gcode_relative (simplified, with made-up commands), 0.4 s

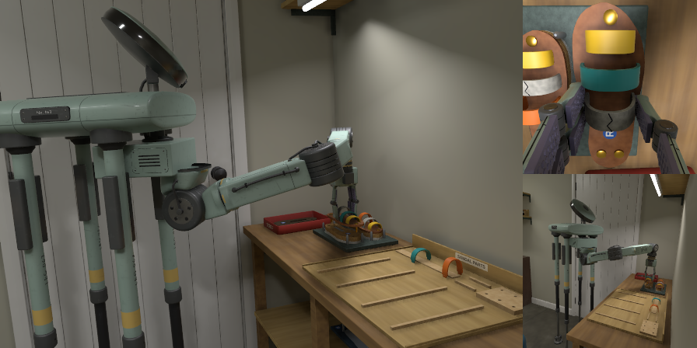R 638 357 908, 0 0 -100, -90 -43 0, 48. Base. Camera 590 -1091 1259, -15 98 -15, 99 14 -6

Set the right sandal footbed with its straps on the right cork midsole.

G91 G1 X-6.2 Y13.6 Z-1.6 A0.0 B0.0 C0.0 S37.8
